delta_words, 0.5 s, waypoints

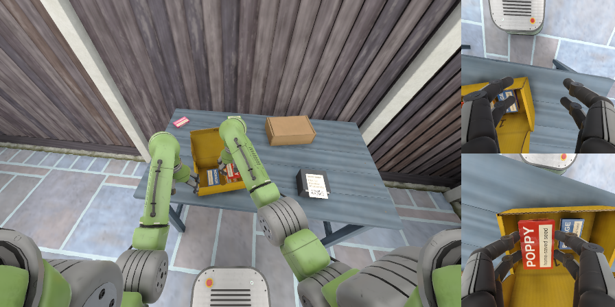R 8 664 430, 0 100 4, -98 0 -18, 50, tips 18 -34 146, 18 32 146, -18 32 146, -18 -34 146. L -187 636 325, 0 100 1, -100 0 -1, 80, tips 18 48 147, 18 -48 147, -18 -48 147, -18 48 147. Base. Head 0 52. Camera 1557, 0 79 61, 100 0 0

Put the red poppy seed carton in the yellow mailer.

R left 10 down 67 away 21 tipaway 0 close 15t500509498i500487497m500487497r500514497 L left 9 down 1 near 7 tipnear 1 cw 1 open 1t500500500m500500500r500500500 B500500500
